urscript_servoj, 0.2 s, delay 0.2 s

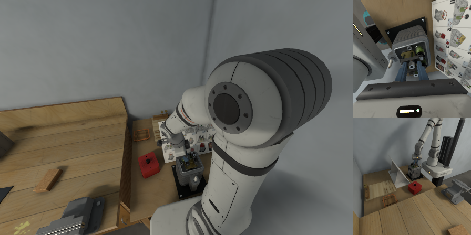R joints -16 2 141 -23 48 -48, 336 11 228, -7 -32 -95, 99 -16 -1, 26. Torso joints 523. Base. Camera 6 131 785, 75 -16 -64, -21 -98 0
servoj([-0.2772, 0.0297, 2.4685, -0.3996, 0.8425, -0.8363])
rq_move(194)
set_torso([0.523])
set_base([0.000, 0.000, 0.0000])

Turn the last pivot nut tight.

servoj([-0.0360, -0.0514, 2.5212, 0.0002, 0.6719, -1.5410])
rq_move(193)
